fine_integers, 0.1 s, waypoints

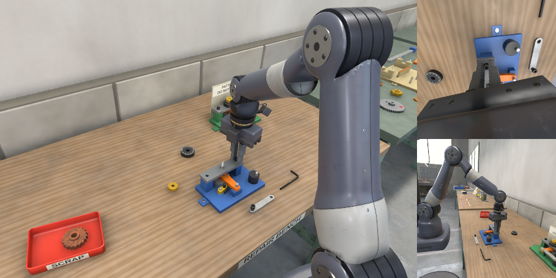R 489 -133 79, 0 0 -100, -97 -23 1, 12. Base. Camera 13 365 641, 63 -51 -59, -60 -80 5
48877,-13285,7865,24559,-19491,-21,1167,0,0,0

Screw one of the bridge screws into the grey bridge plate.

48990,-13155,7842,13355,-28348,58,0,26,65,2
